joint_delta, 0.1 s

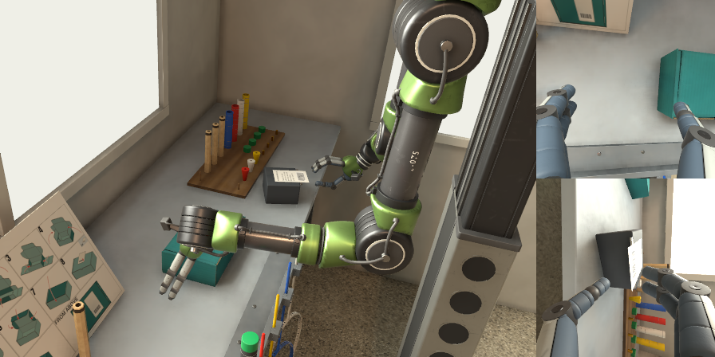R joints 83 -3 72 32 -79 -113, 297 -479 79, 89 33 -31, 29 11 95, 42, tips 0 -30 146, 12 30 146, -12 29 147. L joints 10 -5 97 49 -85 70, 495 186 145, 34 -11 -93, -4 -99 10, 126, tips 0 74 146, 12 -72 147, -12 -73 147. Torso joints 808. Base. Camera 134 1006 920, 19 -84 -51, -96 -27 9

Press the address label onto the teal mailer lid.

R460499496507521526492t500505500i500497500m500495500 L441538494453509581500t500500500i500500500m500500500 B500500500
